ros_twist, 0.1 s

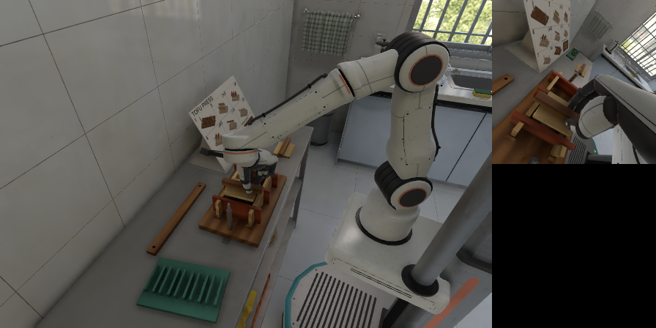R 482 123 140, 0 -1 -100, 16 -99 1, 16, tips 21 49 176, 33 86 178, 9 87 177, -15 61 80, -31 59 72. Base. Camera 137 736 799, 40 -67 -63, -86 -51 0

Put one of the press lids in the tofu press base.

twist: {linear: {x: 0.004, y: 0.000, z: -0.020}, angular: {x: -0.01, y: 0.01, z: -0.04}}
gripper: {position: 0.001}
thumb: {thumb_x: 0.000, thumb_y: 0.000, thumb_z: 0.000}
index: {index_x: 0.000, index_y: 0.000, index_z: 0.000}
middle: {middle_x: 0.000, middle_y: 0.000, middle_z: 0.000}
ring: {ring_x: 0.000, ring_y: 0.000, ring_z: 0.000}
little: {little_x: 0.000, little_y: 0.000, little_z: 0.000}
cmd_vel: {linear: {x: 0.000, y: 0.000}, angular: {z: 0.00}}
